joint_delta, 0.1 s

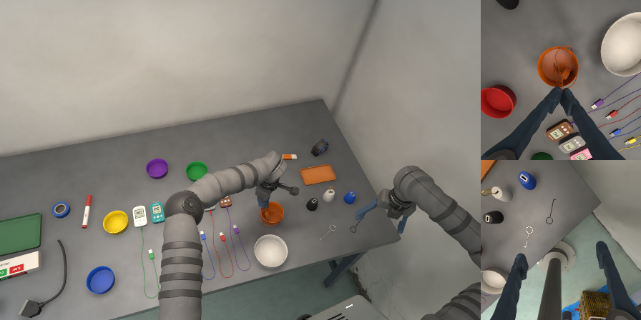R joints 68 71 -56 116 138 -132 -64, 435 -385 193, 0 0 -100, -42 -91 0, 124. L joints 99 3 -116 69 -95 83 -89, 586 -30 90, 1 0 -100, -80 59 -1, 0. Camera 19 162 1227, 56 -9 -83, -10 -99 4

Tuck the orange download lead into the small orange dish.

L471445500449498497512500
